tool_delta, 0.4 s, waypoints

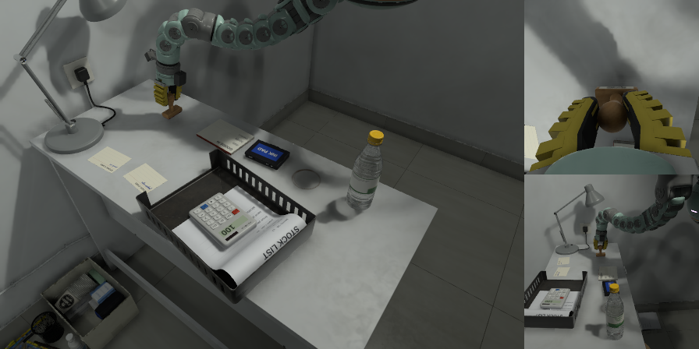R -295 601 977, -18 98 -1, 51 10 85, 27. Camera 687, 0 69 72, 100 0 0

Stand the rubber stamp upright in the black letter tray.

R438449470500499500489
